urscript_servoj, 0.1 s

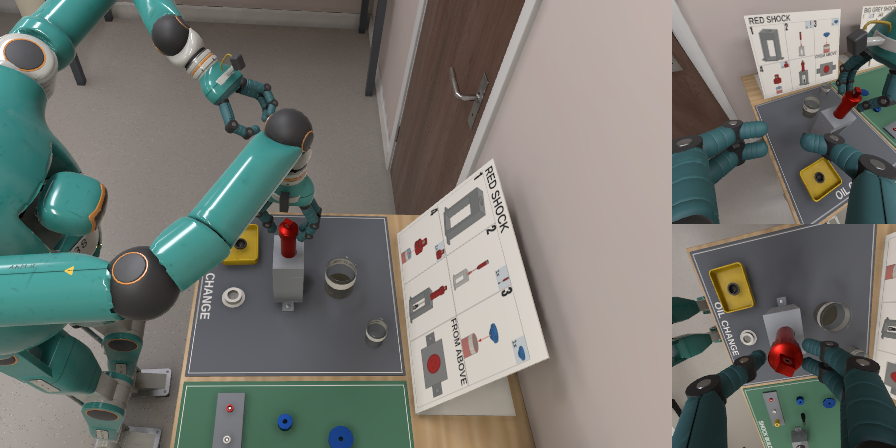R joints 100 27 -66 65 -87 99 -114, 519 -2 206, -1 0 -100, 99 -12 -1, 39, tips 0 -28 146, 12 28 147, -12 27 147. L joints 71 92 -51 137 -118 49 -35, 467 199 275, 74 -35 -58, -43 -90 0, 31, tips 0 25 130, 12 -23 130, -12 -23 131. Torso joints 486. Base. Camera 543 -592 972, 7 62 -78, 100 -2 7
servoj([1.7502, 0.4670, -1.1595, 1.1396, -1.5259, 1.7287, -1.9811]) # right
rq_move(177) # right
set_thumb([0.000, -0.028, 0.146]) # right
set_index([0.012, 0.028, 0.147]) # right
set_middle([-0.012, 0.027, 0.147]) # right
servoj([1.2368, 1.6115, -0.8951, 2.3976, -2.0673, 0.8528, -0.6149]) # left
rq_move(193) # left
set_thumb([0.000, 0.025, 0.130]) # left
set_index([0.012, -0.023, 0.130]) # left
set_middle([-0.012, -0.023, 0.131]) # left
set_torso([0.486])
set_base([0.000, 0.000, 0.0000])

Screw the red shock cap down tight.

servoj([1.7481, 0.4665, -1.1588, 1.1413, -1.5310, 1.7315, -2.4862]) # right
rq_move(194) # right
set_thumb([0.000, -0.020, 0.146]) # right
set_index([0.012, 0.019, 0.147]) # right
set_middle([-0.012, 0.019, 0.147]) # right
set_middle([-0.012, -0.024, 0.131]) # left
set_base([0.000, 0.000, 0.0001])
